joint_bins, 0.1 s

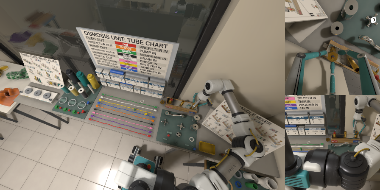R joints 94 42 -85 69 -93 93 114, 660 -244 85, 3 0 -100, -7 100 0, 45, tips 0 -29 199, 24 14 200, -25 14 200. Torso joints 308. Base. Camera 101 16 972, 47 19 -86, 36 -93 -1

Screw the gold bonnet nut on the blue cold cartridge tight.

128 128 128 128 128 128 87 67 128 128 128 128 128 128 128 128 128 128 128 128 128
